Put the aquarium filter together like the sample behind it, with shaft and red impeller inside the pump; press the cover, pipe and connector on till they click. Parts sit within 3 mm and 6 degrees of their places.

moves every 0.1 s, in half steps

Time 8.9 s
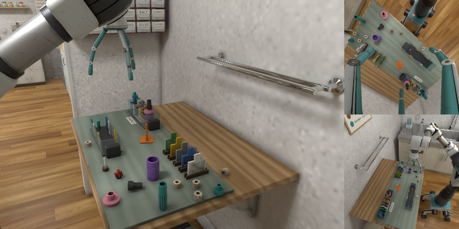C522 R451549476500600500442500581175t500404700i583548700m417548700e464490386

R497498500
R497496500t500506500i495497500m505497500
R497492500t500512500i490494500m510494500
Rt500512500i490494500m510494500
Rt500511500i491495500m509495500
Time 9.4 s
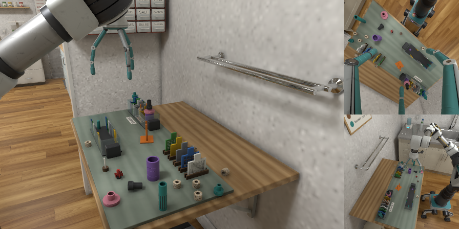C522 R451548476500600500442500582157t500415700i574542700m426542700e464490386

R496496501t500511500i490495500m510495500
Rt500511500i490495500m510495500
Rt500511500i491495500m509495500
Rt500511500i491494500m509494500
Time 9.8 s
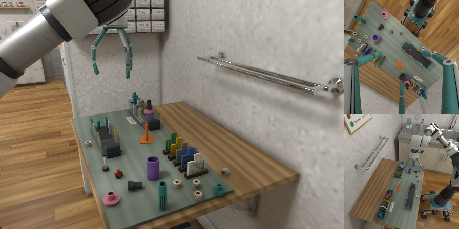C522 R451548476500600500442500581130t500429700i562536700m438536700e464490386

Rt500511500i491494500m509494500
Rt500511500i490494500m510494500
R496496501t500511500i490495500m510494500
R494496502t500511500i490494500m510494500
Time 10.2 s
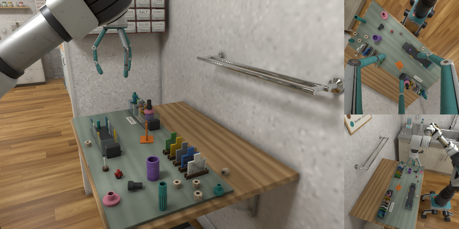C522 R451548476500600500442500581102t500444700i550529700m450529700e464490386

Rt500511500i490494500m510494500
Rt500512500i490494500m510494500
Rt500512500i490494500m510494500
Rt500501500i498499500m502499500
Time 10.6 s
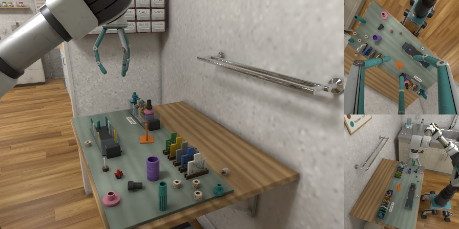C522 R451548476500600500442500581072t500459700i538522700m463521700e463490386

Rt500516497i480489496m520489496
Rt500503500i497498500m503499500
Rt500513498i485492497m515492497 B502502499
Rt500495501i506503501m494503501 B507510494
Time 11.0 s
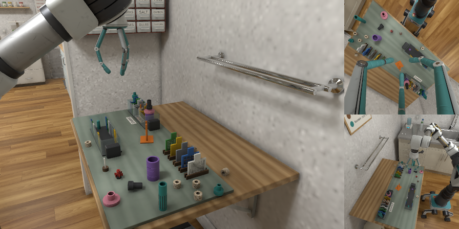C522 R451548476500600500442500582051t500468699i527516699m473516699e463490387

Ri504502501m496502501 B516522488
B525533481
B531542476
B535547473
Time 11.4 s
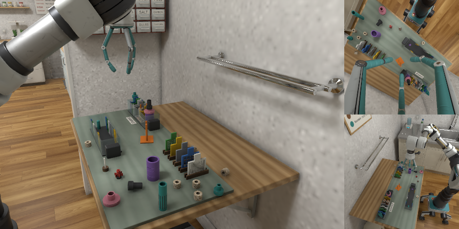C522 R456548486499600500446500584058t500464699i531518700m469518700e463489398

B537548472
B536545473
B532540477
B525532481
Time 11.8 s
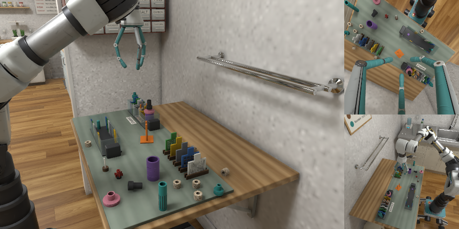C522 R463548503500600499453500588059t500464699i531518700m469518700e464490412

B517521487
B508510494
hold
hold
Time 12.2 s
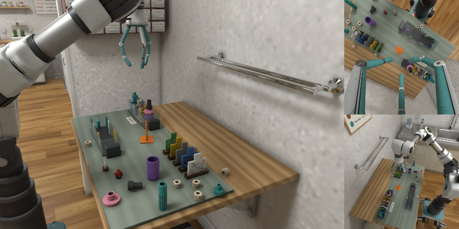C522 R466548507500600500455500589059t500464699i531518700m469518700e465490415

hold
hold
hold
hold
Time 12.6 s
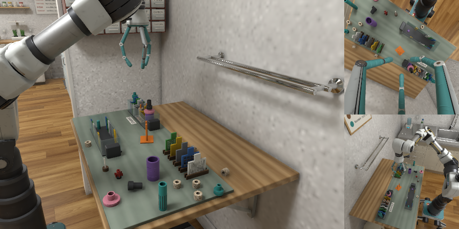C522 R466548506499600500455500589059t500464699i531518700m469518700e465490415

hold
hold
hold
hold
hold
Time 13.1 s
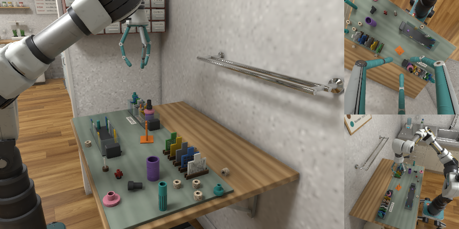C522 R466548507500600500455500589059t500464699i531518700m469518700e464490416

R497500500
R501502499500504497500
R506504497497508494500
R511508494497512492500
R515510492495516490500e503504503
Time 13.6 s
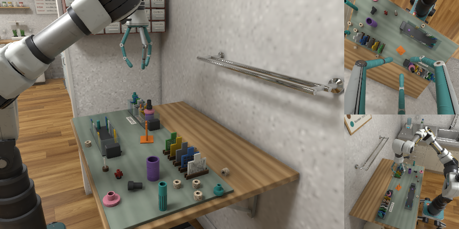C522 R467549506502600499458502591059t500464699i531518700m469518700e464489416

R519514491494520486500e506510503
R524518489494524483500e507512504
R529520489493528480500e506510503
R532522486493532478500e504508501
